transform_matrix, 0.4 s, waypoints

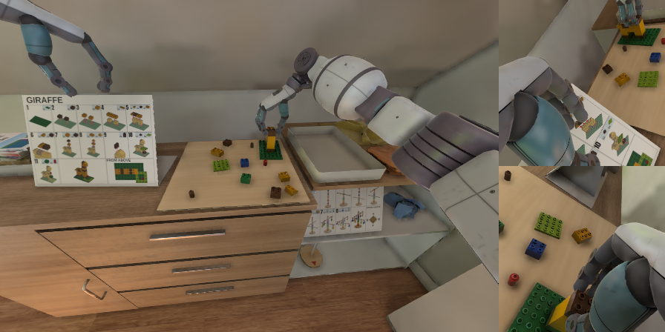R 901 57 964, -1 -1 -100, -19 98 -1, 29, tips 21 32 153, 30 81 154, 6 81 155. L 618 500 1165, -2 0 -100, -91 42 1, 46, tips 22 -25 153, 29 -91 154, 5 -91 154. Base. Camera 262 18 1248, 79 16 -59, 20 -98 0
right matrix: -0.981 -0.195 -0.005 0.901 -0.195 0.981 -0.010 0.057 0.007 -0.009 -1.000 0.964; gripper: 0.029; thumb: 0.021 0.032 0.153; index: 0.030 0.081 0.154; middle: 0.006 0.081 0.155
left matrix: -0.422 -0.906 -0.017 0.618 -0.906 0.423 -0.004 0.500 0.011 0.013 -1.000 1.165; gripper: 0.046; thumb: 0.022 -0.025 0.153; index: 0.029 -0.091 0.154; middle: 0.005 -0.091 0.154
base: 0.000 0.000 0.000

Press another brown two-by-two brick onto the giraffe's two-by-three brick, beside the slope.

right matrix: -0.983 -0.186 -0.006 0.900 -0.186 0.982 -0.011 0.057 0.008 -0.010 -1.000 0.979; gripper: 0.041; thumb: 0.021 0.026 0.153; index: 0.030 0.088 0.154; middle: 0.006 0.088 0.154
left matrix: -0.422 -0.906 -0.017 0.618 -0.906 0.423 -0.004 0.500 0.011 0.014 -1.000 1.165
